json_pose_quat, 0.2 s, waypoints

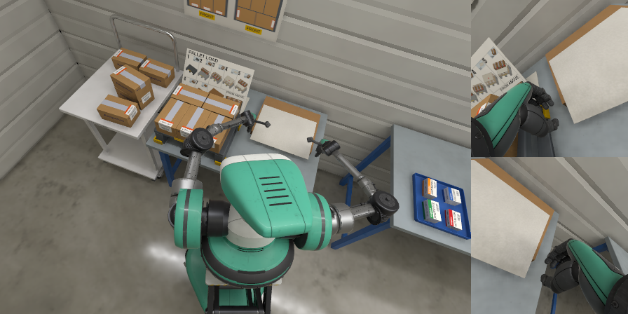R 549 -440 56, -1 1 -100, 90 -44 -1, 22, tips 15 28 124, 21 66 126, 4 65 125, -12 66 122, -28 68 109. L 691 -62 61, 0 -1 -100, -97 26 -1, 28, tips 15 -25 124, 21 -68 125, 4 -68 126, -13 -69 122, -28 -70 109. Base. Camera -166 140 1160, 51 -9 -85, -1 -99 11
{"right": {"position": [0.549, -0.440, 0.056], "rotation": [0.005, -0.850, -0.527, 0.001], "gripper": 0.022, "thumb": [0.015, 0.028, 0.124], "index": [0.021, 0.066, 0.126], "middle": [0.004, 0.065, 0.125], "ring": [-0.012, 0.066, 0.122], "little": [-0.028, 0.068, 0.109]}, "left": {"position": [0.691, -0.062, 0.061], "rotation": [0.000, 0.609, -0.793, 0.004], "gripper": 0.028, "thumb": [0.015, -0.025, 0.124], "index": [0.021, -0.068, 0.125], "middle": [0.004, -0.068, 0.126], "ring": [-0.013, -0.069, 0.122], "little": [-0.028, -0.070, 0.109]}, "base": [0.000, 0.000, 0.000]}

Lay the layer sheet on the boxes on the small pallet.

{"left": {"position": [0.692, -0.061, 0.061], "rotation": [-0.001, 0.610, -0.793, 0.005]}}
